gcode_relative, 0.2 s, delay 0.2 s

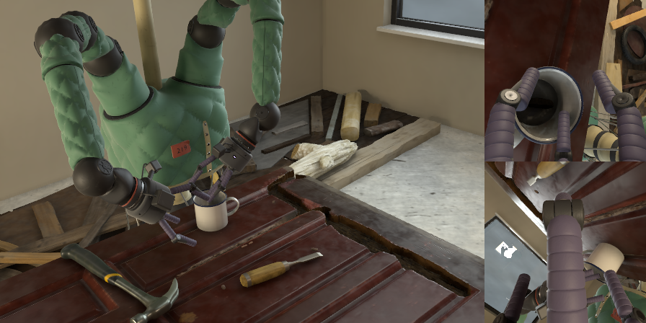R 629 -286 963, 16 73 -66, -14 -65 -75, 102. L 462 -152 916, -20 -70 -68, -57 -49 66, 63. Camera 1487 -765 1575, -73 52 -44, 61 79 -7

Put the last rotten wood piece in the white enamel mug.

T2 G91 G1 X-0.2 Y15.8 Z17.7 A1.3 B-0.5 C-2.3 S63.9
